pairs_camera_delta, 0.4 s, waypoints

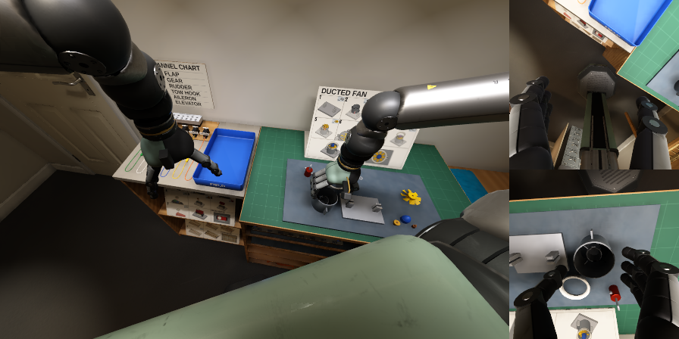R 253 74 594, 0 61 79, -99 -12 9, 84, tips 0 -52 145, 23 49 147, 0 49 147, -23 49 147. L -165 21 424, 0 61 79, 96 -22 17, 126, tips 0 76 145, 23 -74 147, 0 -74 147, -23 -74 147. Base. Camera 1469, 0 -61 -79

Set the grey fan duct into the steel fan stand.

R: position x=+1 y=+23 z=+30 rotation rx=+0.1 ry=+0.0 rz=+0.0 thumb thumb_x=+0 thumb_y=+0 thumb_z=+0 index index_x=+0 index_y=+0 index_z=+0 middle middle_x=+0 middle_y=+0 middle_z=+0 ring ring_x=+0 ring_y=+0 ring_z=+0 | L: position x=+1 y=+0 z=-1 rotation rx=+0.1 ry=-0.1 rz=+0.1 | base forward=+0 left=+0 turn_left=+0.0
